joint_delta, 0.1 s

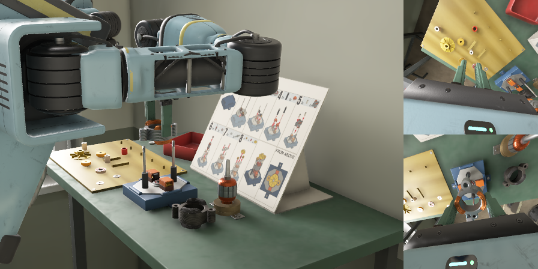R joints 118 21 -85 116 -89 95 -79, 395 -35 161, 1 0 -100, -11 -99 0, 63. L joints 147 54 -119 124 101 -77 84, 422 249 162, 0 0 -100, 34 -94 0, 21. Torso joints 382. Base. Camera -297 -1055 500, 60 75 -28, 78 -63 0

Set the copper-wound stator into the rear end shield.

R489501491502485493500489 L500500500500500500500499 B500500500
